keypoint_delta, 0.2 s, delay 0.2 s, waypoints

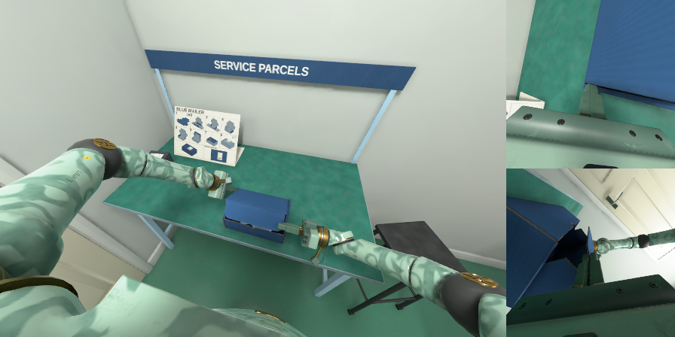R 101 572 286, -96 0 29, -23 -60 -76, 2. L -89 616 484, 55 76 35, -24 54 -81, 0. Base. Head 16 45. Camera 713, 0 70 71, 100 0 0

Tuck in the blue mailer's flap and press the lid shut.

R497492491498502495502501508 L500500500500501500500501500 B500499500 E495500
